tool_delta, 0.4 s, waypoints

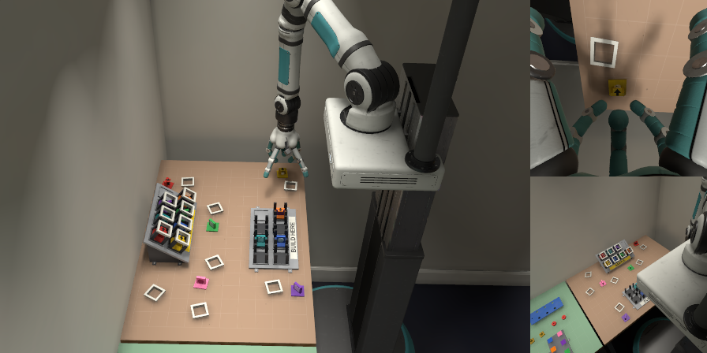R 101 1287 1585, -1 100 1, -64 -1 77, 94, tips 0 -119 127, 111 -36 129, 15 22 147, 12 -17 93, -25 -9 147. Base. Camera 2219, 2 65 76, 100 -3 0

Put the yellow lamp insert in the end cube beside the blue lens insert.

R492509519500500499501t500500500i500500500m500500500r500500500l501500500
